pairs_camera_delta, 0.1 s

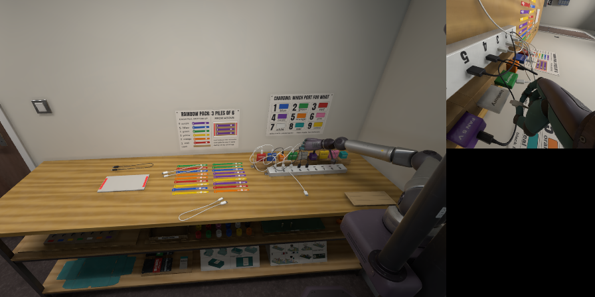R 525 -9 1335, -8 -1 100, -100 5 -8, 2, tips 18 35 107, 18 58 108, 7 45 62, -10 43 56, -22 42 51. Base. Camera 823, 0 -85 -52

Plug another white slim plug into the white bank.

position x=+3 y=+4 z=+6 rotation rx=+0.4 ry=+1.5 rz=+1.5 grip=-2 thumb thumb_x=+2 thumb_y=+19 thumb_z=-13 index index_x=+4 index_y=-18 index_z=-13 middle middle_x=+0 middle_y=+0 middle_z=+0 ring ring_x=+0 ring_y=-1 ring_z=+0 little little_x=+0 little_y=+0 little_z=+0
